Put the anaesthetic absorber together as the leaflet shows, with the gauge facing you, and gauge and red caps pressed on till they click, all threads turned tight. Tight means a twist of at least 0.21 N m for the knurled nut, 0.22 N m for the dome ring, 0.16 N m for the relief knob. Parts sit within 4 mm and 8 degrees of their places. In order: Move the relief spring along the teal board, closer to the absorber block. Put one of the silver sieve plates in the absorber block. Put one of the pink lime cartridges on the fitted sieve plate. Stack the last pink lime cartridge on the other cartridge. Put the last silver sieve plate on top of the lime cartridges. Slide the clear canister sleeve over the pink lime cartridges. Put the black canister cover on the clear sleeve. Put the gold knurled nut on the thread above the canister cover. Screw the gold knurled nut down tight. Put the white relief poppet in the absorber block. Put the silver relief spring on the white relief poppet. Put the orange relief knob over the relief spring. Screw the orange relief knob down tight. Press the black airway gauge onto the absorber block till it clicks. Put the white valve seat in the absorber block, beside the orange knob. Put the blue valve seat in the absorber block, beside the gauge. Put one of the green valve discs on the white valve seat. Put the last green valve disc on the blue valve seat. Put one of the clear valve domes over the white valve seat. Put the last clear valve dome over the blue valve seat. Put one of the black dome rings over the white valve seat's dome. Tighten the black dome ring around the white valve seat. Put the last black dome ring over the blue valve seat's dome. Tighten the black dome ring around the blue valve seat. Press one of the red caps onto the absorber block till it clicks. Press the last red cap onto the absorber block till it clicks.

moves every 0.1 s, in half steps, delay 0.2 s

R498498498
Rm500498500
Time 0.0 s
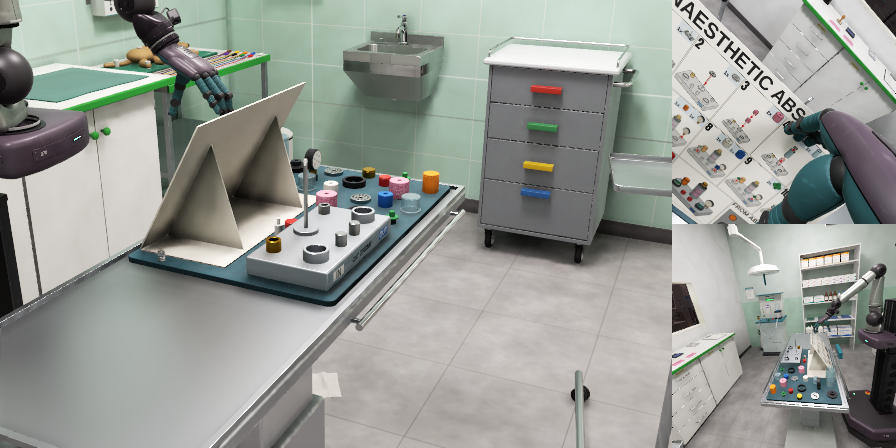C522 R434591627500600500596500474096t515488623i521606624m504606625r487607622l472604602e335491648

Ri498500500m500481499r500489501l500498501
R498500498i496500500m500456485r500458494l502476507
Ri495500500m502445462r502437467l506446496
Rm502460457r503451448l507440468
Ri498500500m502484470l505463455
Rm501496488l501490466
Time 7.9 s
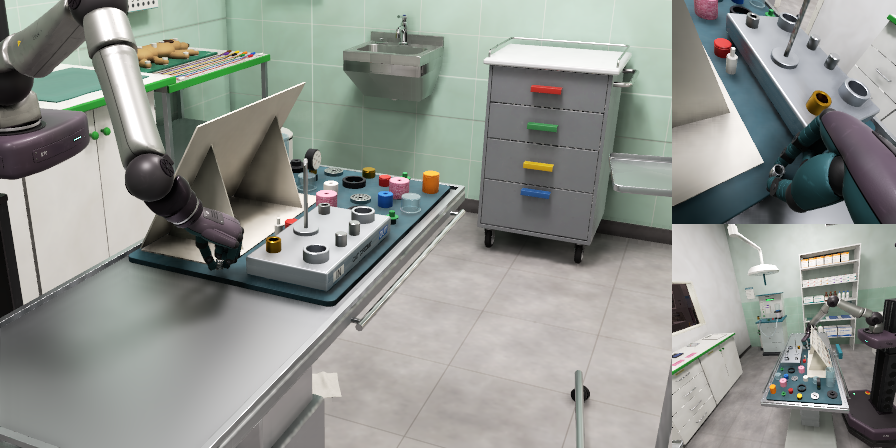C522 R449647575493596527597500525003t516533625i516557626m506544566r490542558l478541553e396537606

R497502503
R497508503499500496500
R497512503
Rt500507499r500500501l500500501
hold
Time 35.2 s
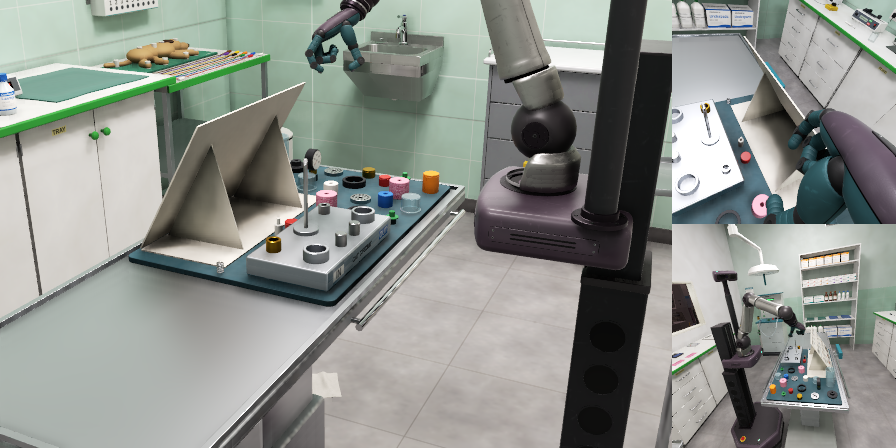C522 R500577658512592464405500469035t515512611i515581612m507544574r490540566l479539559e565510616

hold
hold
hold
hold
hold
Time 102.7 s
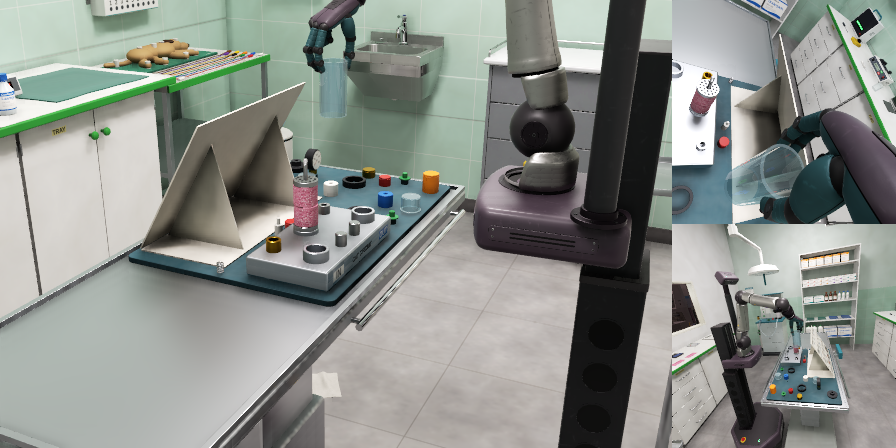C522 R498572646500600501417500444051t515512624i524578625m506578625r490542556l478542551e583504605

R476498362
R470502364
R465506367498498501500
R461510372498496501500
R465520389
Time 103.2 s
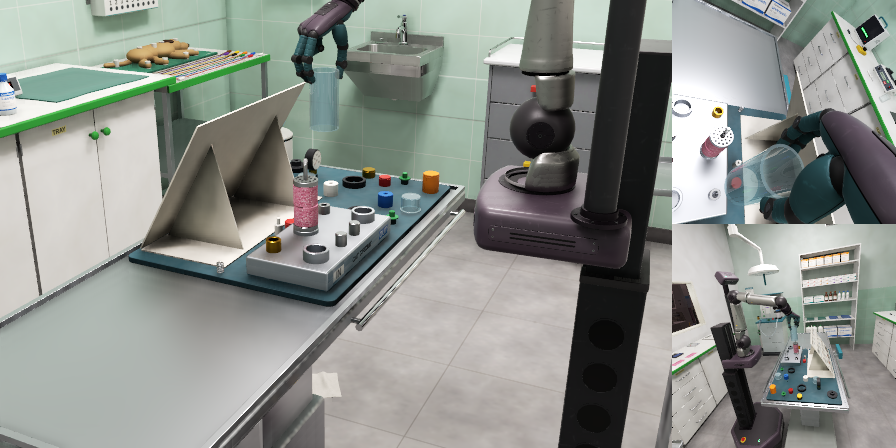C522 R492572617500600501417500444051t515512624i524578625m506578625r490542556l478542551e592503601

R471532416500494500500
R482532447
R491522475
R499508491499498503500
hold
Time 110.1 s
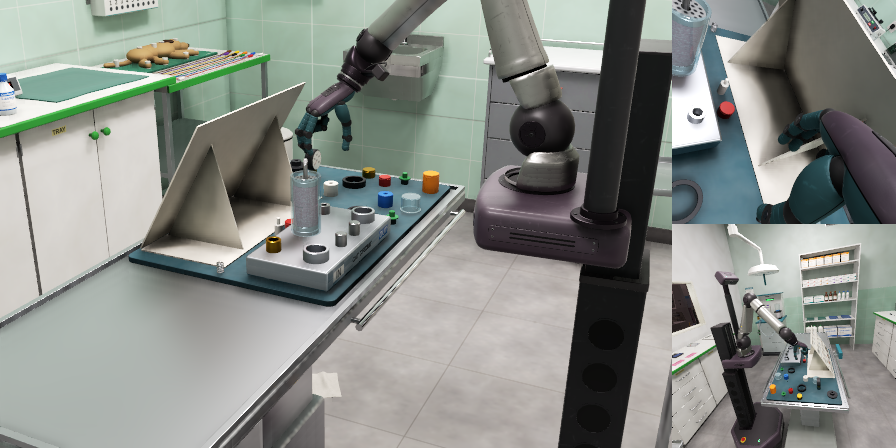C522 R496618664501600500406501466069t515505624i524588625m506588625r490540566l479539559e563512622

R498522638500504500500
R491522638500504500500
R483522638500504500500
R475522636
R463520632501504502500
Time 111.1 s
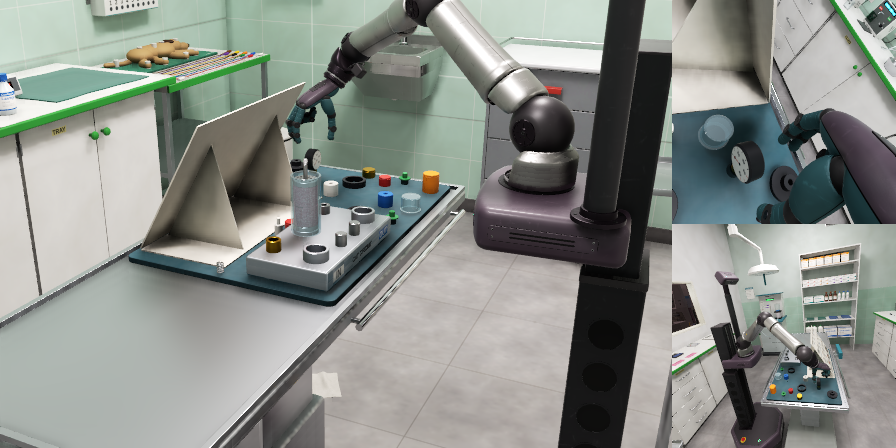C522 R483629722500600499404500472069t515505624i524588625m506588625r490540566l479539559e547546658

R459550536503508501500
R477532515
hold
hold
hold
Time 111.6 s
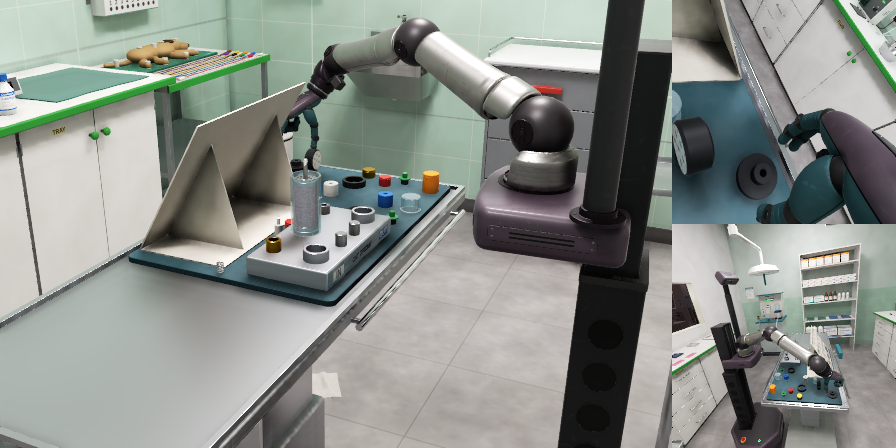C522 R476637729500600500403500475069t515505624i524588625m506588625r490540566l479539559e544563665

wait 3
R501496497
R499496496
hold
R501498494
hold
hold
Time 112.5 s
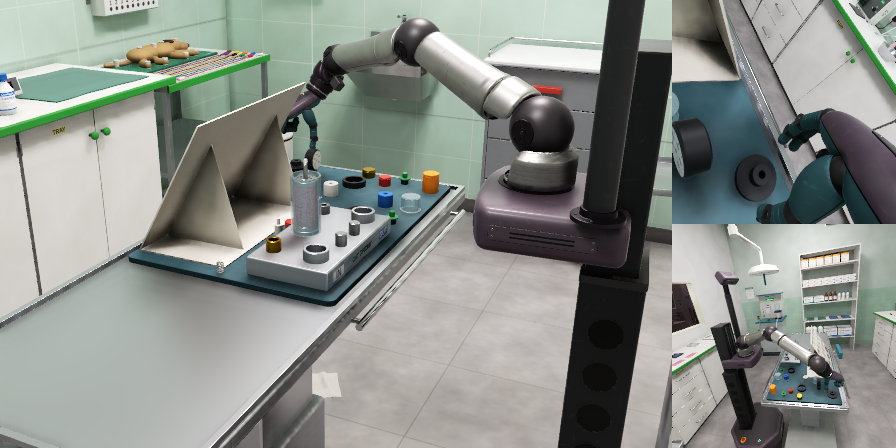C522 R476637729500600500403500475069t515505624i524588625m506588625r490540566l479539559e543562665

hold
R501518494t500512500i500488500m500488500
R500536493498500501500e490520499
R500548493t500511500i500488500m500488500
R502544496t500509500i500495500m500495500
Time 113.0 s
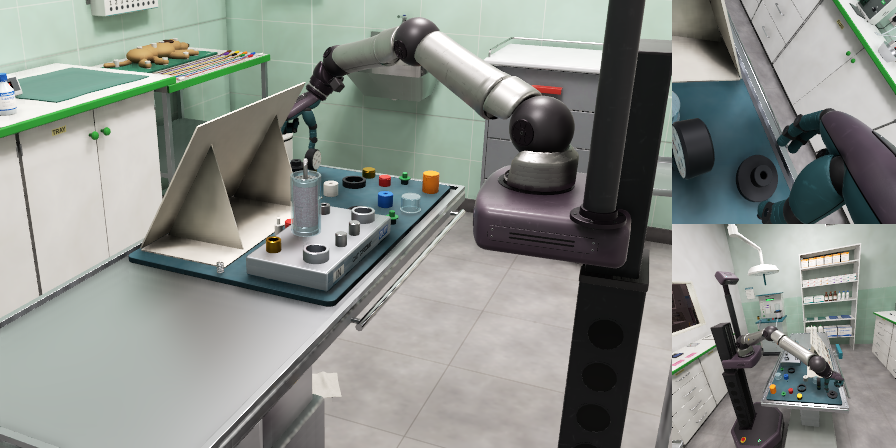C522 R476641728500600500403500475048t515515625i524577625m506578625r490540566l479539559e543563665

R503528498t500502500i500495500m500495500
R503514498t500503500
Ri500499500m500498500
Rt500508499i499496500m500496499r500500498l500500499
Rt500503500i500498500m500498500r499500500l500501500
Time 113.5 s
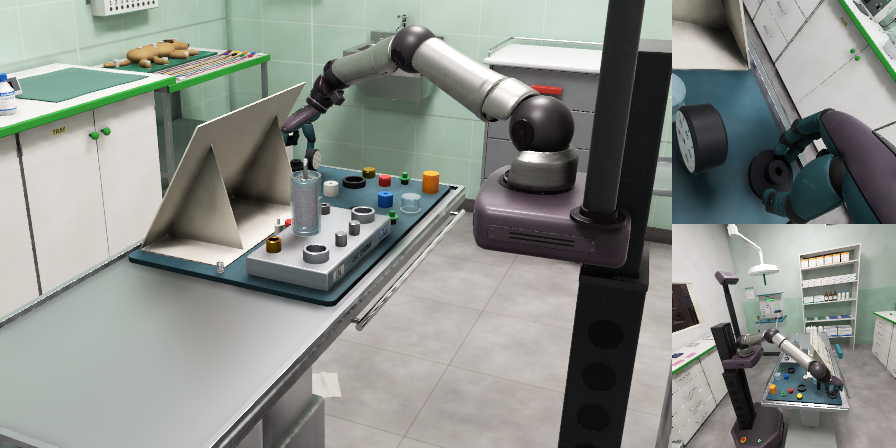C522 R476646728500600499403500475036t515520625i524572625m506572625r490540566l479539559e542566665

Rt499500500i500501500m500501500l500500501
Rt500503500i500495500m500496500r500500501l500500501
Rt500505500i500495500
R501500497i500495500
Rt500504500i500495500m500496500
Rt500499500i500495500m500496500
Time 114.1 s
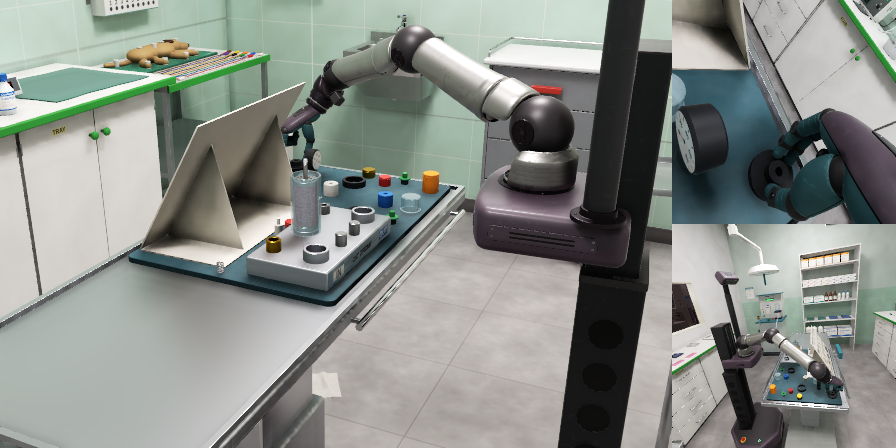C522 R476646728500600499403500475024t515527624i524566625m506566625r490540566l479539560e542566665

Ri500499500m500496501
Rm500496500
Rt500504499i500497499m500500499
R504496499t501512497i499493498m500497498r500500498l500500498
R503484498t501514497i499492498m500496498r500500497l501500497
R503468498500502500500m500495498r500500497
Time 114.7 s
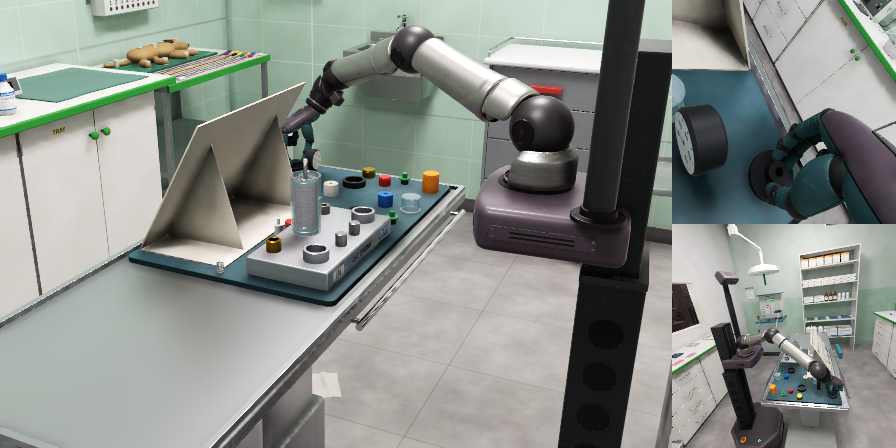C522 R476646728500600499403500475019t515528624i524562625m506563625r490540565l479539559e542566665

R507442496r500500497l501501497
R515422490500504500500t501512497m500494498r500500497
R532404476i498492498r500500497l500500498
R549396458500504500500r500500497l500500498
R562398438l500500498
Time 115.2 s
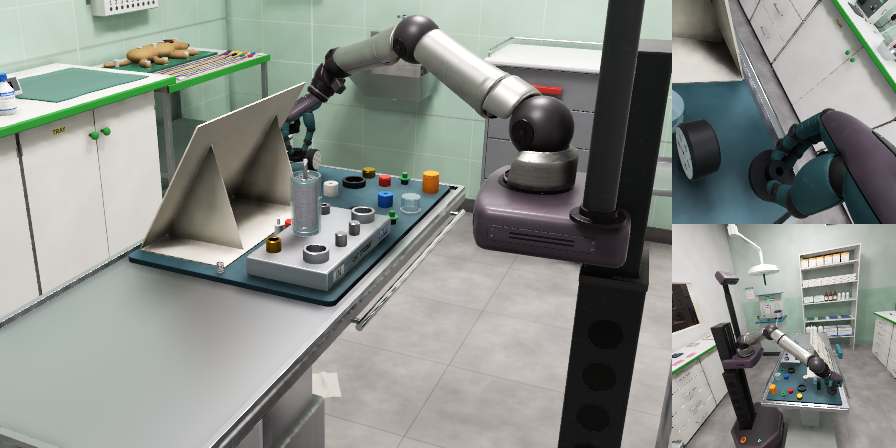C522 R479632726500600499403500478019t515529624i524562626m507562625r490540560l479540555e544557662

R570408420500502500500t502515496i499491497m499494497r500501497l500501498
R569422404t502516495m499493497l500501498e537380411
R565434392499502498500t502517495i499490497
R559444382i498491497r499501499l500501499
R553450374l500501499
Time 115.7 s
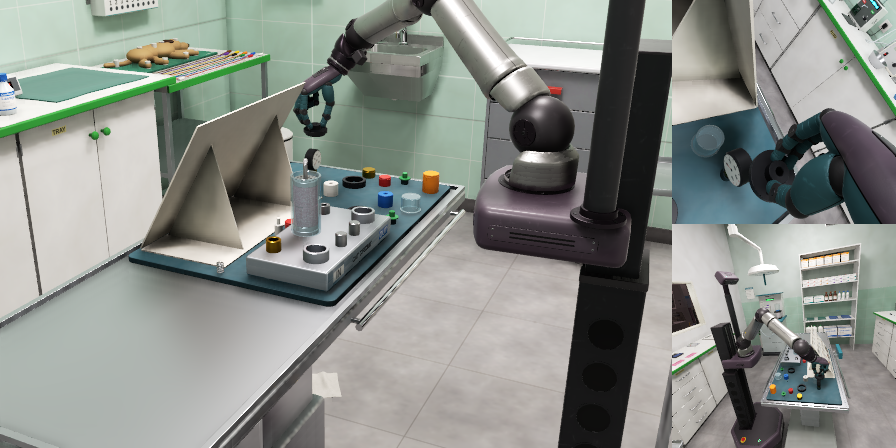C522 R491616711499600500402499479018t515529624i524562626m506562625r491541557l479541552e551530646

R545456369
R537460368r500501499
R528462364
R522464363
R515466360500502500500
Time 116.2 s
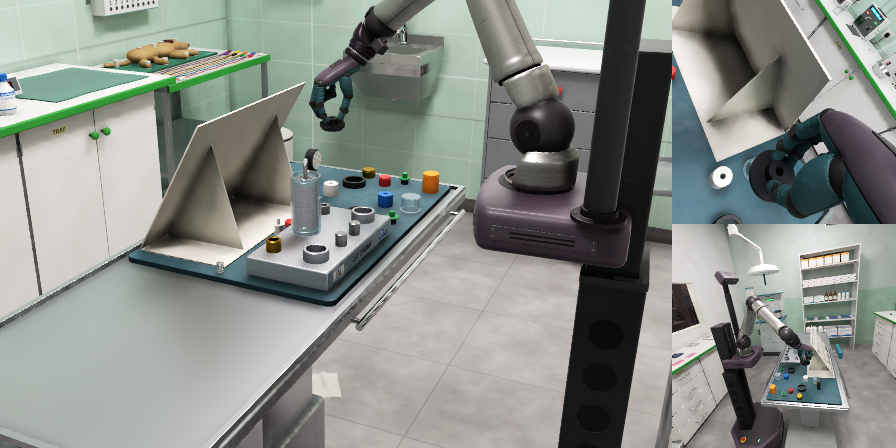C522 R500607684500600500402500480018t515529624i524562626m506562625r490542556l478542551e564513626

R511470361
R503472359
R497474361
R490474362
R486474363
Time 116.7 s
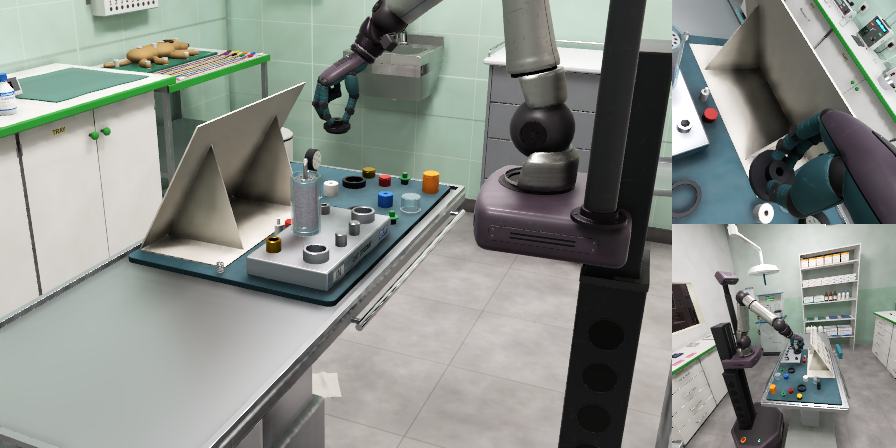C522 R501601654500600500402500481018t515529624i524562626m506562625r490542556l478542551e580505608

R479476363
R474476363498498501500
R467478363
R464480366
R457484370498496501500
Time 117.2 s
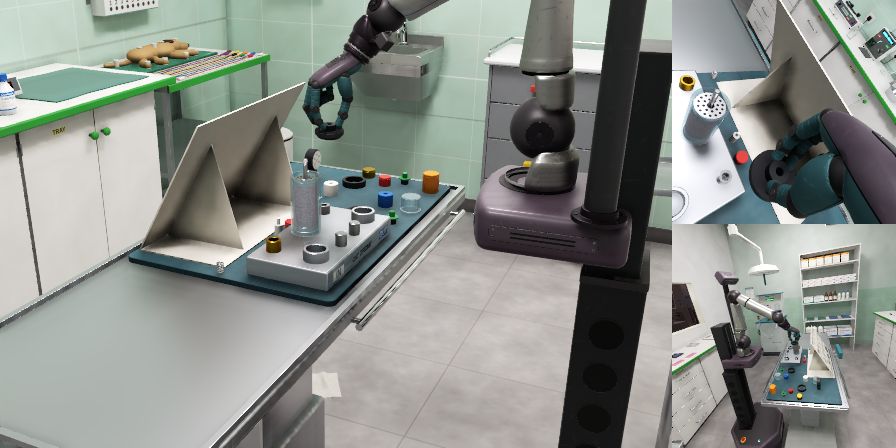C522 R495596622500600500402500480018t515529624i524562626m506562625r490542556l478542551e593503601

R455490378
R460506404498494501500
R469520432498494501500
R482522462
R493512483
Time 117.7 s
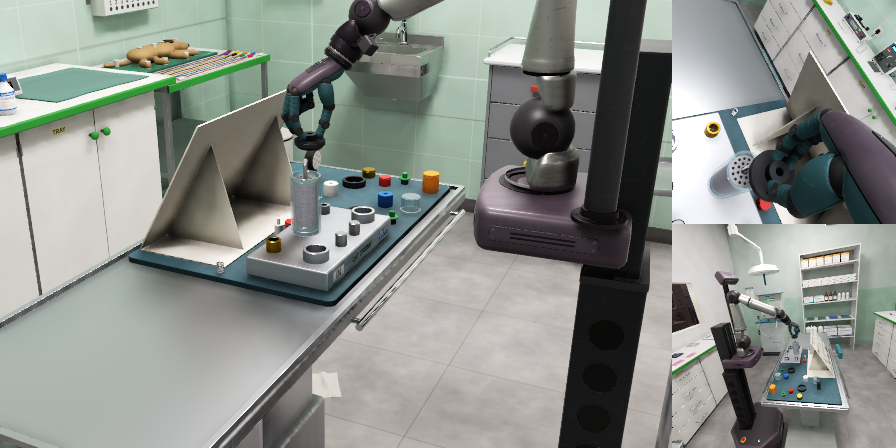C522 R487596601500600499403499477018t515529624i524562626m506562625r490542556l478542551e591503601

R499502496500498500500
hold
hold
Rt501516495i498490496r500501500
hold
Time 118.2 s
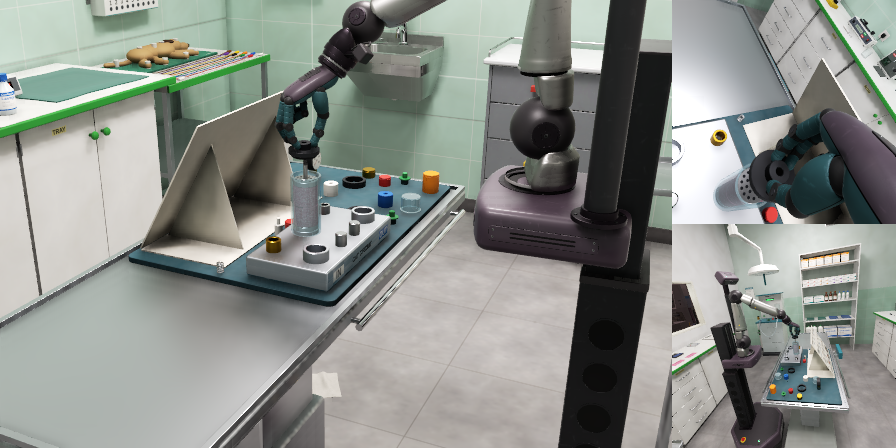C522 R486597600500600499403500476018t515529624i524562626m506562625r490542556l478542551e589503601

hold
R503500505
hold
hold
hold
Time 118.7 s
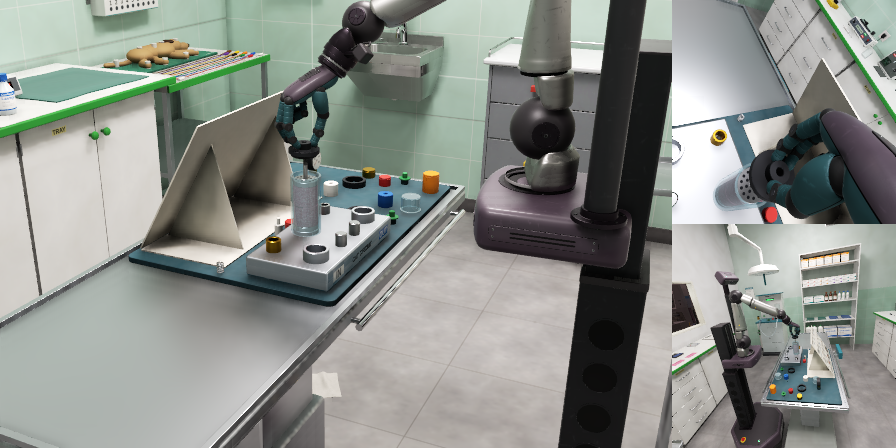C522 R486597600500600499403500475018t515529624i523562625m506562625r490543556l478542551e589503601

hold
R504504502
R507510503
R507516503
R506518501
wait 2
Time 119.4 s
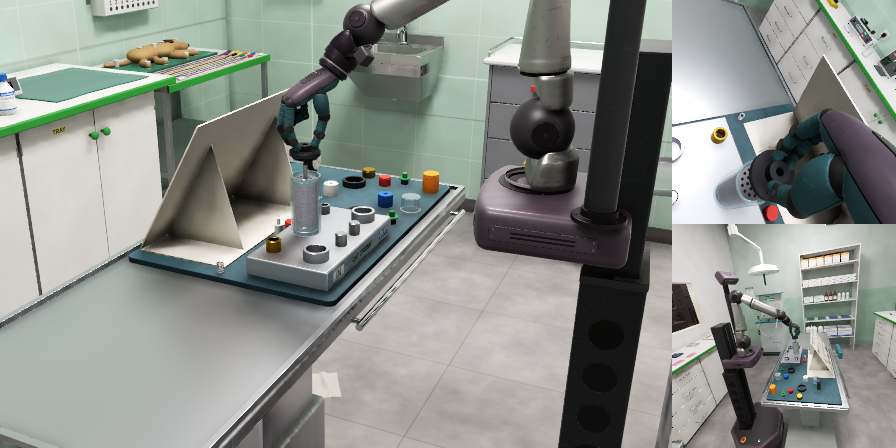C522 R487599601500600499403500475018t515529624i523562625m506562625r490543556l478542551e588503601

hold
hold
R501518502
R501536502
R501546502
R504538502
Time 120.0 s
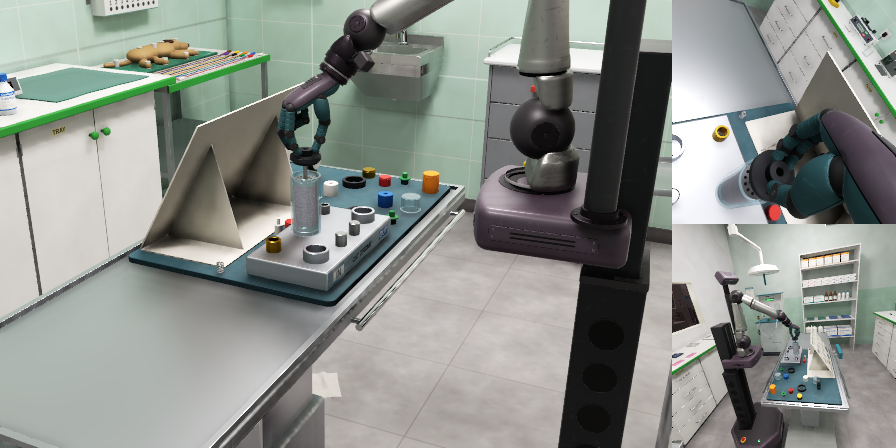C522 R487603600500600499403500475018t515529624i523562625m506562625r490543556l478542551e586503601

R504524502
hold
hold
hold
hold
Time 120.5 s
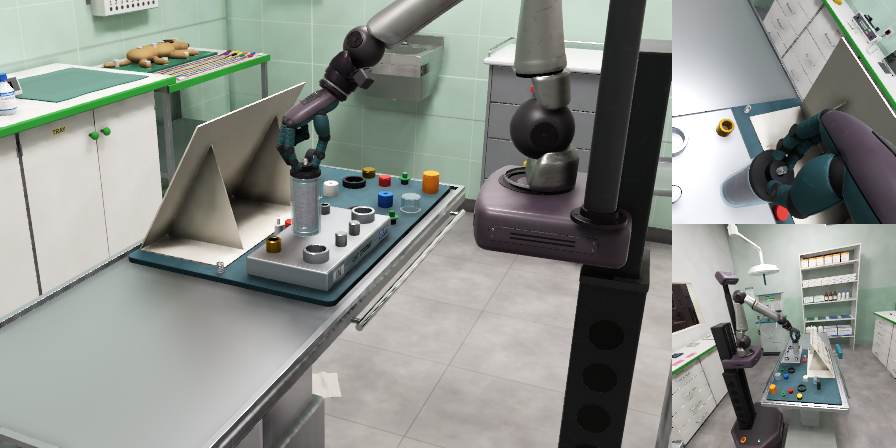C522 R487608600500600499403500475018t515529624i523562625m506562625r490543556l478542551e583504602

Rt500508498i499495499m500497499
Rt500499500i500499500m500499500
R503500501500498500500t500498500i500502500m500502500
Rt500496500i500504500m500504500
Rt500494500i500508500m500508500r500499502l500499501
Rt500493500i500507500m500507500r500500504l501497503
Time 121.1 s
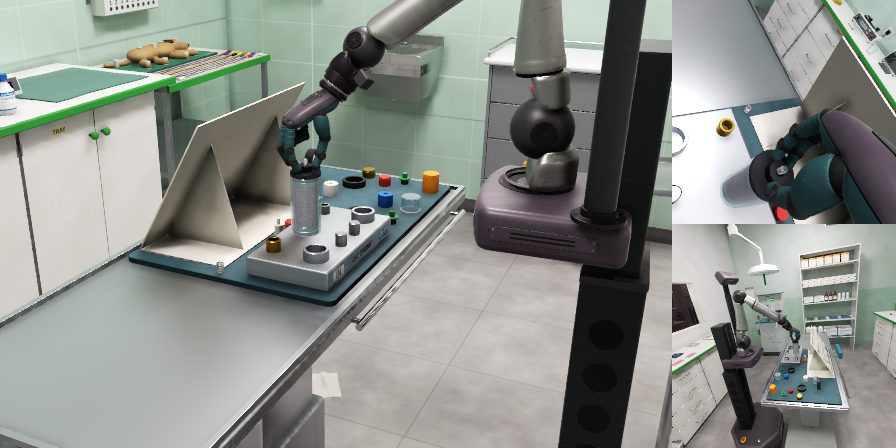C522 R487608600500600499403500475023t515527624i524565625m506564625r490543556l478542551e583504602

Rt500494500i500506500r500499504l500499504
Rt500496500l500499503
Rt500501500m501501500r500497504l500501504
R501496502t500499500i500506499m501504500r500498504
R501484502r500499505
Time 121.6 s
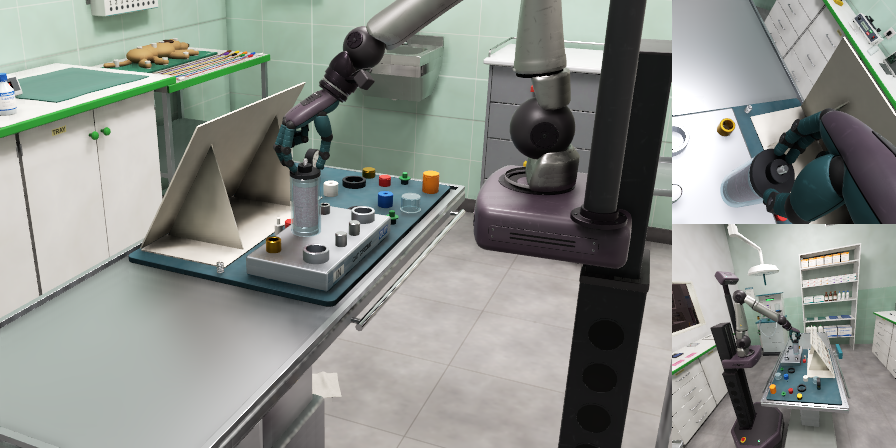C522 R487608600500600499403500475037t515520624i524572625m506572625r490540562l478540556e583504602

R502472506i500503500r500500502l500500501
R504468528i500499501r500500502
R507474558500498500500l500499501
R514488589500496500500
R518504610
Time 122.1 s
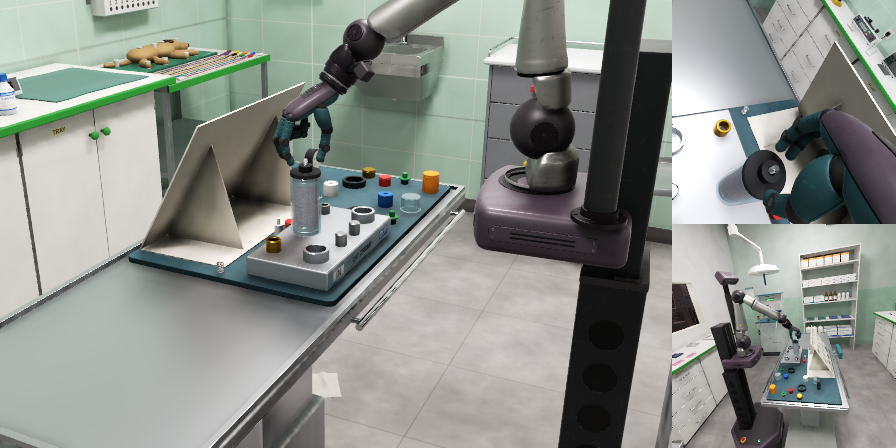C522 R487604604500600499403500474041t515519624i524576625m507575625r490540566l478540558e585504602

R524518623500496500500l501500501
R529528627
R536534627500496500500
R538538623e457512533
R540540622
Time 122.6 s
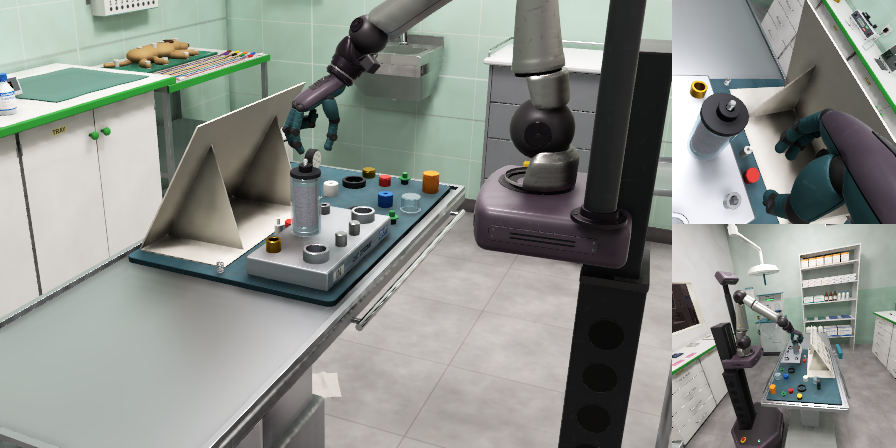C522 R492609631500600499404500471041t515519624i523575626m507575625r490540567l479540559e580505607

R540542622500498500500
R543544623500498500500
R545544622501496502500
R545544619
R545544619501496502500
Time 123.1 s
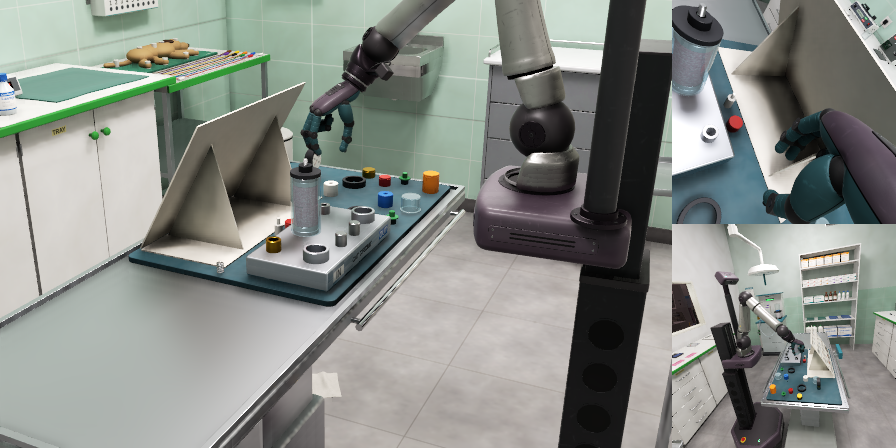C522 R500618657500600499405500469041t515519624i523575626m507575625r490540567l479540559e570509617

R545546619
R547546618502496499500
R547546618
R547546618502496499500
R547546618500496500500e478558586
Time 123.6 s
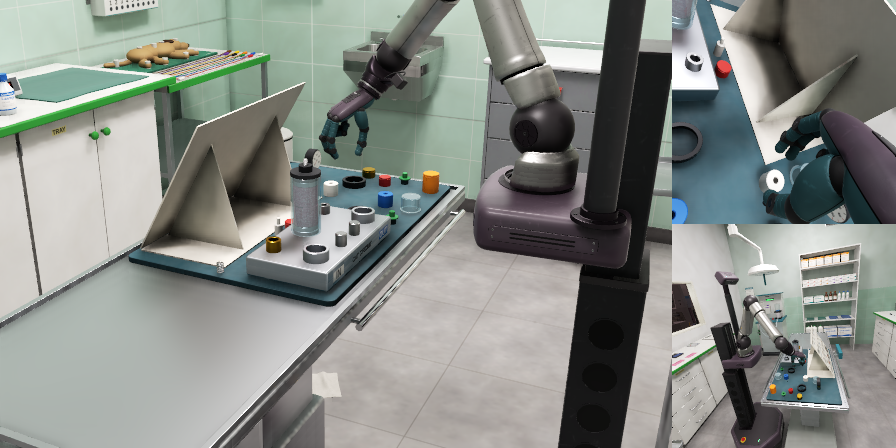C522 R510627682500600500406500467041t515519624i523575626m507575625r490540567l479540559e564516634

R546544616500496500500
R545542614500496500500
R542540611501496502500
R537534603501496502500
R530526586501496502500
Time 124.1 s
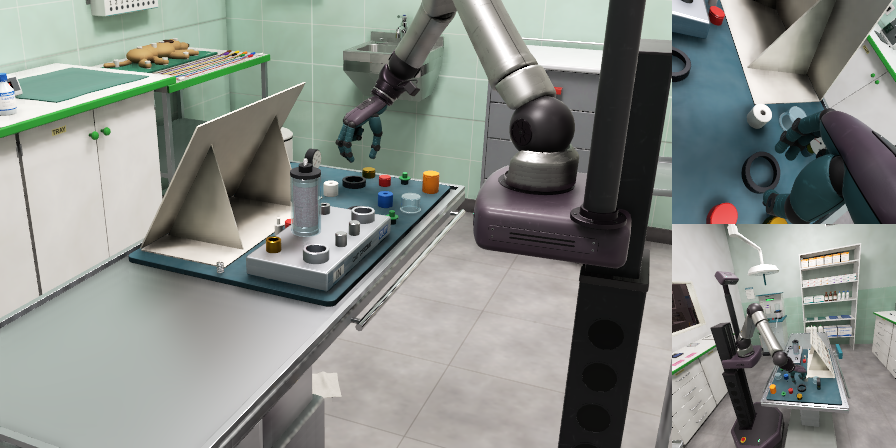C522 R518636704500600499407500464041t515519624i523575626m507575625r490540567l479540559e561529652

R519516554
R509506525502498499500
hold
R502498499
hold
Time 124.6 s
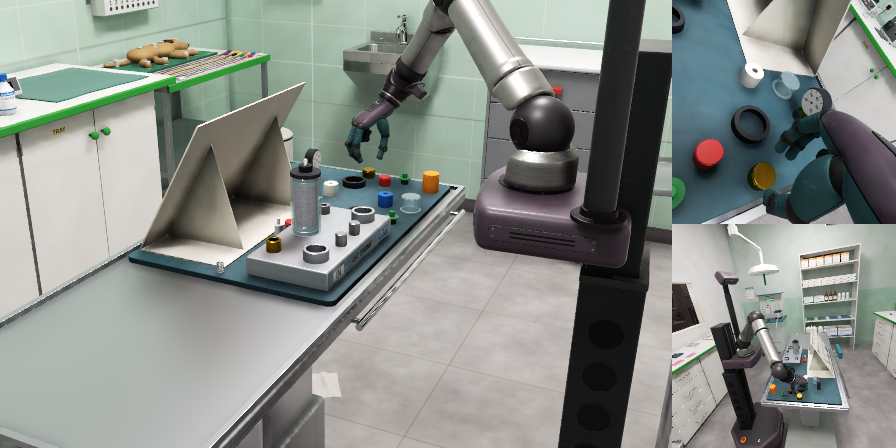C522 R521639716500600500407500462041t515519624i523575626m507575625r490540567l479540559e562537660

hold
hold
hold
R501498494
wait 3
R501498497
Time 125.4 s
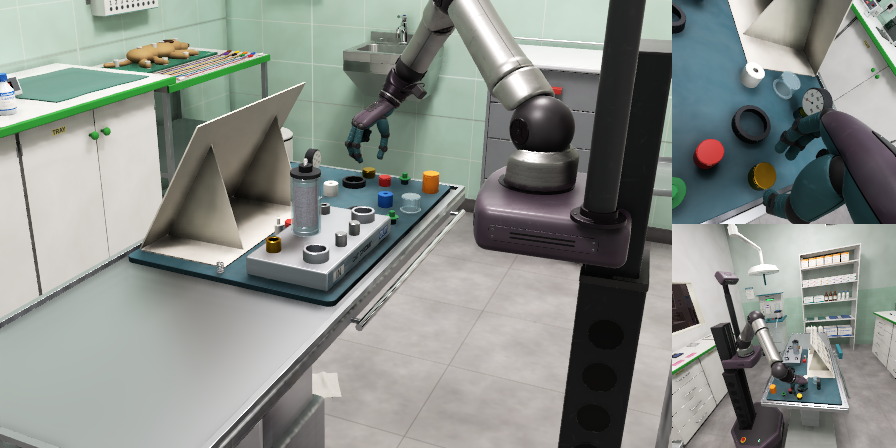C522 R521639716500600500407500462041t515519624i523575626m507575625r490540567l479540559e562536660

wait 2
R501514497
R501528497
R501534497
R501532497e491518511
R502530496e489518509
R502526496
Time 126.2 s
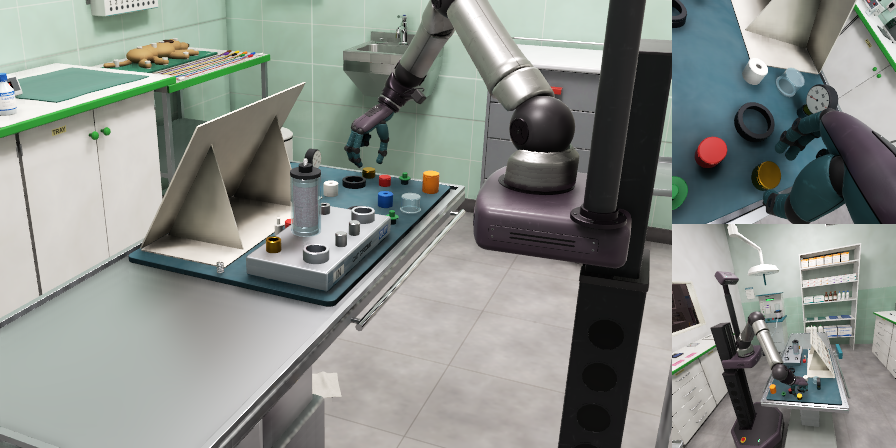C522 R521644716500600500407500462041t515519624i523575626m507575625r490540567l479540559e561539662

R501518497
hold
hold
hold
hold
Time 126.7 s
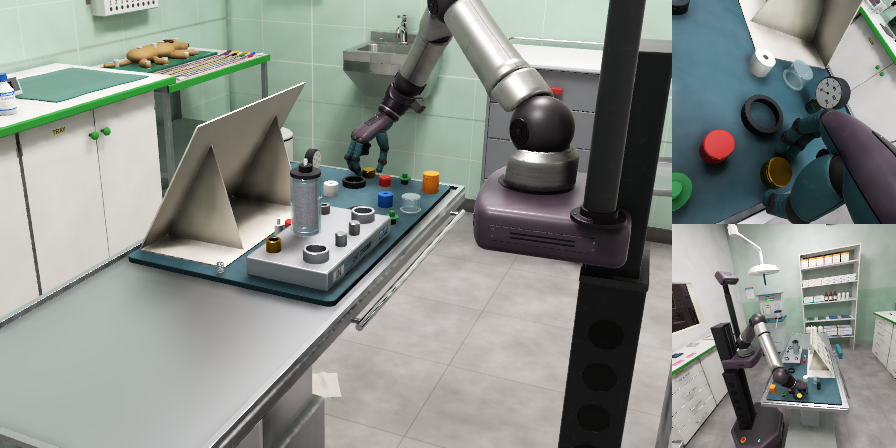C522 R521648715500600500407500462041t515519624i523575626m507575625r490540567l479540559e560541663

Rt500504500i500495500m500491500
R502500499
Rt500504500i500494500m500495500
Rt500504500i500494500m500497500
Rm499500500
Rt500504500
